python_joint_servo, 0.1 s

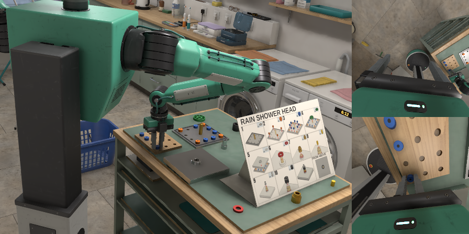R joints 70 45 -114 125 -125 69 47, 369 -178 40, 0 0 -100, 67 -74 0, 18. L joints 104 50 -92 95 -80 97 -134, 610 294 406, 0 0 -100, 0 -100 0, 110. Torso joints 852. Base. Camera -1070 -595 837, 89 22 -41, 27 -96 7
right.servo_j([1.219, 0.785, -1.984, 2.173, -2.187, 1.207, 0.826])
right.gripper.move(0.018)
left.servo_j([1.812, 0.871, -1.613, 1.664, -1.404, 1.696, -2.341])
left.gripper.move(0.110)
torso.move(0.852)
base.move(0.000, 0.000, 0.000)

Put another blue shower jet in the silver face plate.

right.servo_j([1.229, 0.789, -1.979, 2.185, -2.178, 1.216, 0.826])
right.gripper.move(0.000)
